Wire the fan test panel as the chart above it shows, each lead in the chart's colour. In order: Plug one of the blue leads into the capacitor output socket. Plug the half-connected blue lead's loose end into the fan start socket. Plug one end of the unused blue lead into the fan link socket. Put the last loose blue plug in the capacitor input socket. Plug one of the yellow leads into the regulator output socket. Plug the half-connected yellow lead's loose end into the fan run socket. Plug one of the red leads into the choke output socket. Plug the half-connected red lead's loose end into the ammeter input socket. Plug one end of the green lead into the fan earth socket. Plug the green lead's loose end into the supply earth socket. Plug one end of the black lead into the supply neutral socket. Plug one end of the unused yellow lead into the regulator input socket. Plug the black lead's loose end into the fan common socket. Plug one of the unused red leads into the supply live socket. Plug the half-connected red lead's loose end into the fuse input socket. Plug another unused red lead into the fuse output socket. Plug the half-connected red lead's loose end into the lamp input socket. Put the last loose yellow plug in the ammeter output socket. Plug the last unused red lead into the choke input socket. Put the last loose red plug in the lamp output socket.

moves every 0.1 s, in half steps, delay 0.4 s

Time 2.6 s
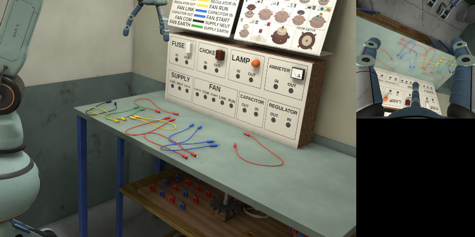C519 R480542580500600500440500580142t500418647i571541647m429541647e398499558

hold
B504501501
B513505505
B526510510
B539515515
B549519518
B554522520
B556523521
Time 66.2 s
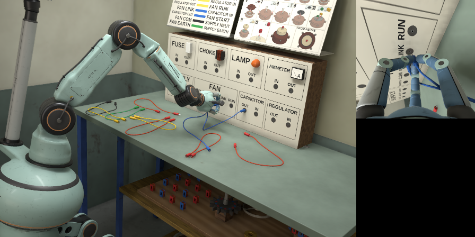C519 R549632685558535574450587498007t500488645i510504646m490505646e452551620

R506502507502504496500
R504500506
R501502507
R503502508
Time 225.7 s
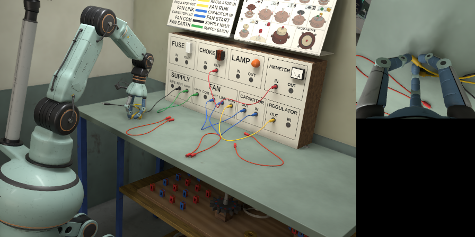C519 R456649681487597480554524581014t500483646i513507647m488507647e428542630

R500474500t500504499i491495495m509497496
R500474500i490496495m511498495
R500484500t500503499i489496494m512497494
Rt500504499i487496494m513497494
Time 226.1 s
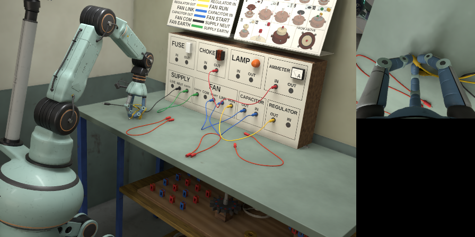C519 R456648681487597480554524581010t500486645i511506646m489505645e427541630

Rt500504498i486496493m513496493
Rt500505498i485495492m515496492
Ri484495491
hold
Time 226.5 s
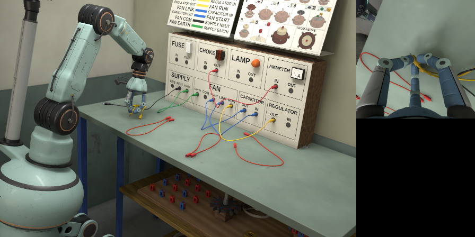C519 R456644681487597480554524581008t500487644i511505645m489504645e426540628

Rt500503499m516497492
Ri483495491
Ri483496491
hold
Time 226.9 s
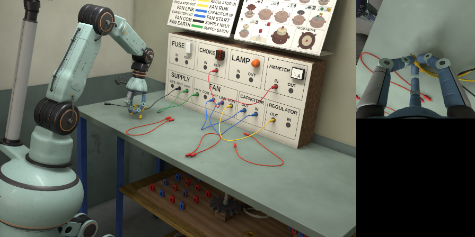C519 R456644681487597480554524581007t500489644i511505646m490504645e426540628

R500496500497502501500t500503498i482496490m517496490
R501476503496510503500m518495490
R504452506492520507500m518496490
R508420511484542515500i483496491
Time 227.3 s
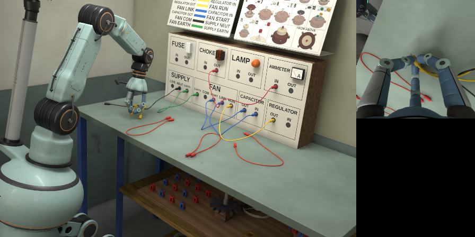C519 R456644681487597480554524581007t500489644i511505645m489505646e426540628

R513398519478562523500t500502499m517496490
R519390526477576531500
R522392528480582537500t500501500i481497490m518496490
R524396529487586538500
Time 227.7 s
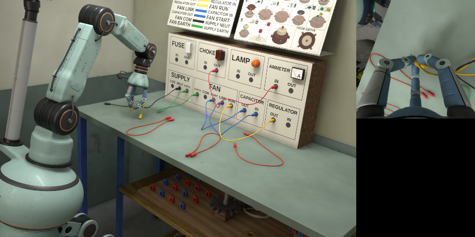C519 R456636682481595477562530573006t500490643i511505645m490506646e427540628

R523404526493588534500
R519404525499588526500t500501500
R517404526502588519500
R513402524504590511500i481497490
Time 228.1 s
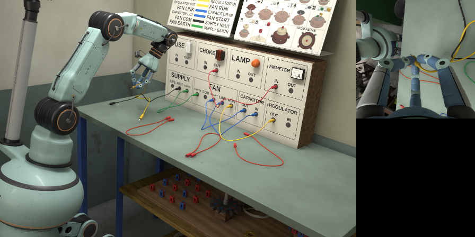C519 R460612688448584485580554525007t500490643i511505645m490506645e435545632

R511406519502588505500t500500499
R508404515502588501500t500499500i481498490
R506406511502588501500
R503404508500588500500
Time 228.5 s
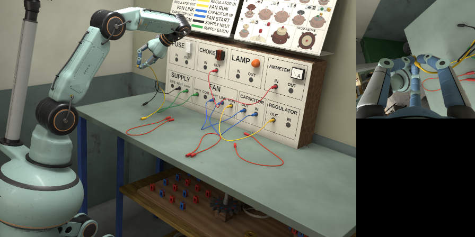C519 R463591695437574524569567473007t500490644i511505645m490506645e437543626

R502406501500588500500
R503406495501586498500
R506404487501582498500
R513406477500568500500m519497489
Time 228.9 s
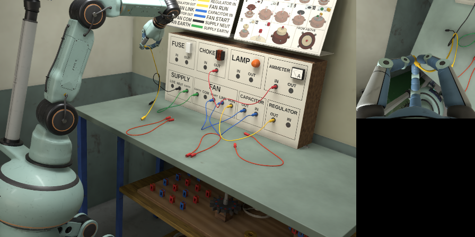C519 R466571699464573558537569437007t500489644i510505645m490506645e421533612

R521410465500554500500t500499501
R529424452500538500500
R537440440500526500500
R548464425498524499500
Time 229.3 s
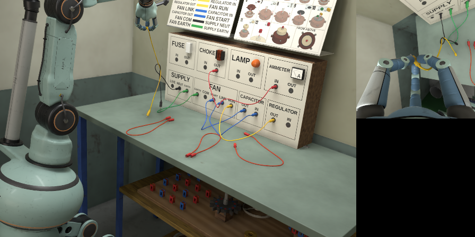C519 R468550697505573568494569427007t500489644i510506645m490506645e405528598

R554486417496524500500
R559494411487526505500
R564498406480528510500
R571502401473530516500
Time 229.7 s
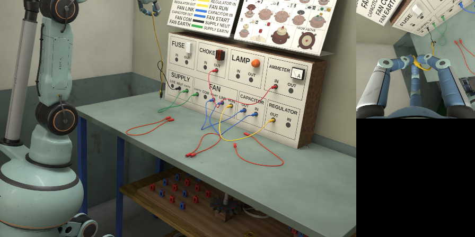C519 R476535686523573565475569432008t500488644i510506645m490506645e401528596

R570500398469530519500
R573500395474532517500
R573502395484532510500
R570502394495532502500
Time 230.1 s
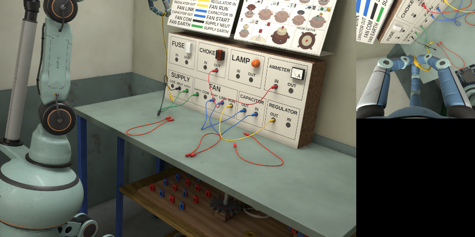C519 R489533665531580552458560432008t500488644i510506645m490506645e401528600

R570502394504530495500
R570504394510530487500
R570504394511530481500
R568502393513528477500
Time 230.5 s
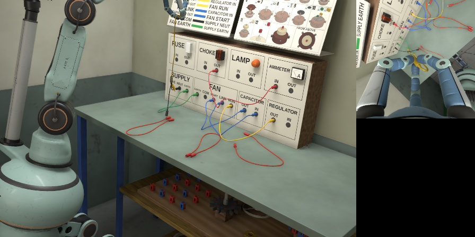C519 R505533642532589532437545437008t500488644i510506645m490506645e417531606

R569502395515526474500
R570502398514526469500
R567502403514524465500
R562504410512520464500
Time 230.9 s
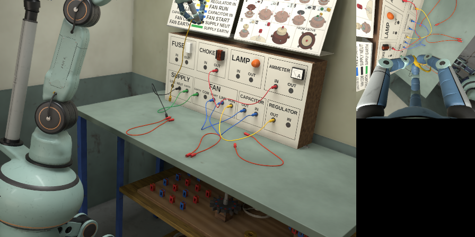C519 R520533619547583531430556456008t500488644i510506645m490506645e419531604

R559504417511518468500
R555504429507516477500
R552510436504514486500
R545522451501510494500
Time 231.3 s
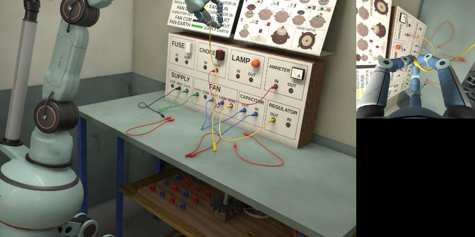C519 R535533597570565529439576475008t500488644i510506645m490506645e417530603

R541540460498506495500
R539566468495502496500
R541590473492500498500
R546600482490496498500
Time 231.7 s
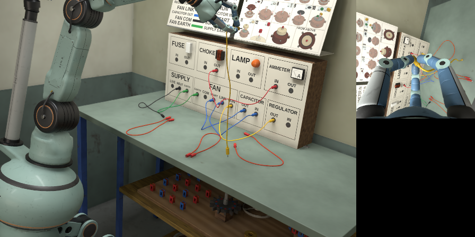C519 R547534582581553524449585485008t500488644i510506645m490506645e420531601

R552604489486492496500
R559606497484488497500
R565606506484486497500
R567604518483482494500
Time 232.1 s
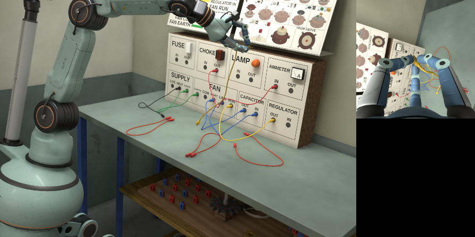C519 R556550575582553521450585482008t500488644i510506645m490506645e425532598

R567602531483480494500
R565604546485480495500
R563602558485480495500
R558604569487478494500
